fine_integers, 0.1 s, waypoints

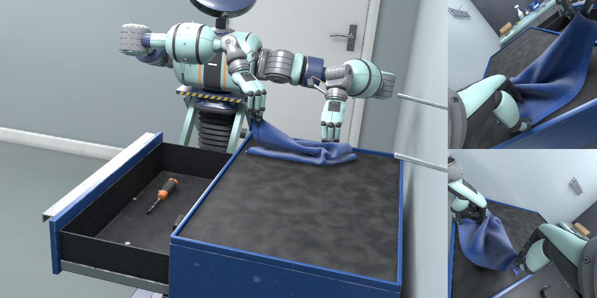R 480 248 258, 6 13 -99, 71 69 13, 0, tips 16 37 123, 17 54 124, 7 45 62, -10 43 55. L 407 445 177, 1 1 -100, -100 -8 -1, 23, tips 15 -21 124, 15 -74 125, 6 -43 74, -10 -40 66. Camera 1979 574 779, -89 -25 -38, -29 96 6
48033,24807,25798,12198,28853,2180,0,1564,3737,12344,1657,5405,12422,665,4518,6243,-999,4287,5530,40660,44520,17744,-23058,21190,31,2265,1503,-2087,12423,1501,-7358,12506,645,-4347,7431,-983,-4031,6632

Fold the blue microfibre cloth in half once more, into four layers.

48107,24874,25703,12197,28852,2175,0,1720,5408,11720,1937,3788,11708,653,4341,6400,-994,4175,5635,41042,44639,17481,-23102,21218,66,0,1657,-4471,11935,1795,-5077,12005,651,-4345,6892,-983,-4038,6106
